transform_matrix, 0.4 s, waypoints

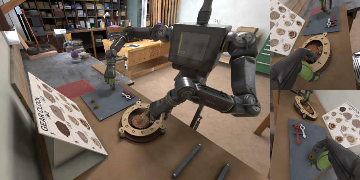R 403 -378 895, 0 1 -100, 75 67 0, 32, tips 15 23 124, 24 70 126, 7 70 125, -10 40 66, -22 39 59. L 469 47 911, -18 8 -98, -48 86 16, 45, tips 15 -17 125, 24 -77 125, 6 -77 125, -10 -40 66, -21 -39 60. Base. Camera 886 252 1362, -63 -55 -54, -67 74 2
right matrix: -0.666 0.746 -0.004 0.403 0.746 0.666 0.007 -0.378 0.007 0.002 -1.000 0.895; gripper: 0.032; thumb: 0.015 0.023 0.124; index: 0.024 0.070 0.126; middle: 0.007 0.070 0.125; ring: -0.010 0.040 0.066; little: -0.022 0.039 0.059
left matrix: -0.859 -0.481 -0.176 0.469 -0.500 0.862 0.080 0.047 0.114 0.157 -0.981 0.911; gripper: 0.045; thumb: 0.015 -0.017 0.125; index: 0.024 -0.077 0.125; middle: 0.006 -0.077 0.125; ring: -0.010 -0.040 0.066; little: -0.021 -0.039 0.060
base: 0.000 0.000 0.000

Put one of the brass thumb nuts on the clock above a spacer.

right matrix: -0.666 0.746 -0.005 0.403 0.746 0.666 0.003 -0.377 0.006 -0.002 -1.000 0.894; middle: 0.007 0.071 0.126; little: -0.021 0.039 0.059
left matrix: -0.859 -0.481 -0.177 0.469 -0.500 0.862 0.080 0.048 0.114 0.157 -0.981 0.910; gripper: 0.035; thumb: 0.015 -0.023 0.125; index: 0.024 -0.072 0.125; middle: 0.006 -0.072 0.125
